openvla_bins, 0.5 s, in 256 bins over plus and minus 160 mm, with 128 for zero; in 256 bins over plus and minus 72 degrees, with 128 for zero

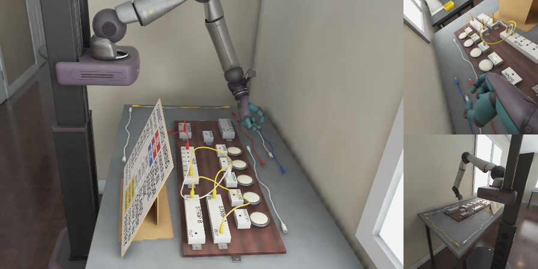R 236 -33 1369, 75 63 17, -49 72 -50, 8, tips 18 30 106, 18 63 108, 6 43 74, -10 40 67, -22 39 60. Base. Camera 1510, 6 -89 -46

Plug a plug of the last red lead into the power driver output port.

130 184 123 125 140 172 23 128 128 128 128 128 128 128 128 128 128 128 128 128 128 128 128 128 128
